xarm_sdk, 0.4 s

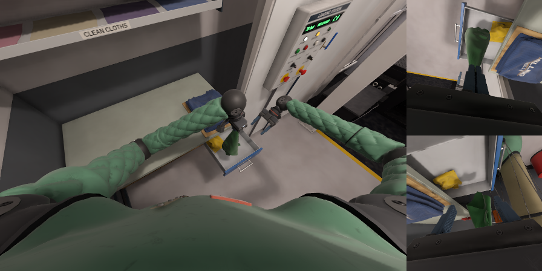R 635 -358 934, -37 60 -71, -85 -53 0, 80. L 507 -159 1122, 15 -23 -96, 85 53 0, 2. Base. Head 0 58. Camera 132 -7 1665, 52 0 -85, 0 -100 0
right.set_servo_cartesian([634.6, -357.9, 933.8, -180.0, 44.8, -58.2])
right.set_gripper_position(616)
left.set_servo_cartesian([506.8, -159.3, 1122.0, 180.0, 16.0, 121.9])
left.set_gripper_position(15)
base.move(0.0, 0.0, 0.0)
head.move(-0.1, 58.0)

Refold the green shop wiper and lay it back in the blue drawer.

right.set_servo_cartesian([623.5, -348.2, 933.9, -179.8, 48.4, -58.0])
right.set_gripper_position(523)
left.set_gripper_position(0)
head.move(-0.2, 57.9)
